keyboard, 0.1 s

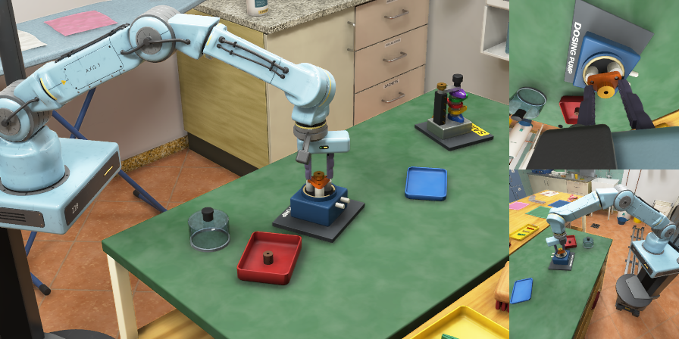R 80 811 1454, 0 100 0, 100 0 0, 32. Base. Camera 920, -2 48 88, 100 5 0

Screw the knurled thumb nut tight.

> d2 f1 s2 q8
